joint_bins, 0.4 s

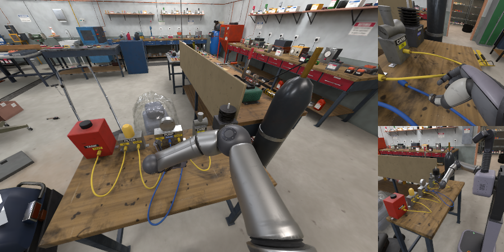R joints 105 12 57 98 73 100 23, 518 -63 82, 63 -10 -77, -23 -97 -6, 14, tips 12 20 104, 13 58 105, 6 36 62, -8 34 55. Torso joints 771. Base. Camera 134 -20 614, 75 -17 -64, -22 -98 0

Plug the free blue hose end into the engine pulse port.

130 120 115 125 134 118 135 44 128 128 128 128 128 128 128 128 128 128 128 128 128 128 128 128
